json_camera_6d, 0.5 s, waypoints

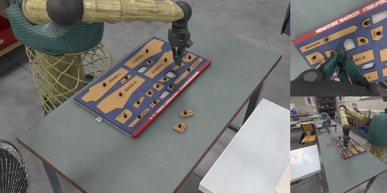R 141 -166 1479, 1 71 71, -97 16 -15, 0. Base. Camera 996, -1 -71 -71
{"arm": {"position": [0.141, -0.166, 1.479], "rotation": [0.225, 0.689, -0.689, -0.974, 0.164, -0.154], "gripper": 0.000}, "base": [0.000, 0.000, 0.000]}

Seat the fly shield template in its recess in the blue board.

{"arm": {"position": [0.159, -0.211, 1.521], "rotation": [-0.127, 0.698, -0.704, -0.992, -0.080, 0.100], "gripper": 0.032}, "base": [0.000, 0.000, 0.000]}
